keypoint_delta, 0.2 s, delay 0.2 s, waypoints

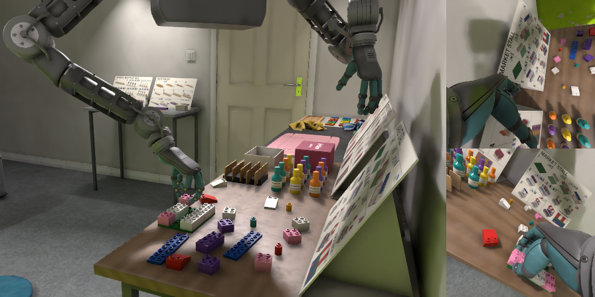R -92 349 937, 1 100 -1, 91 -1 -41, 25, tips 15 26 124, 24 67 125, 7 67 125, -10 42 56. L 348 82 999, -16 89 43, -30 -46 83, 96, tips 15 12 123, 21 -106 124, 4 -106 125, -13 -107 122. Base. Camera 390, 0 22 97, 100 -2 0

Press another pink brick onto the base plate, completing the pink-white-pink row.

R500502499512500495486500507t504532487i498482494m499483493r500499501 L500500501500501498500499498 B500500500
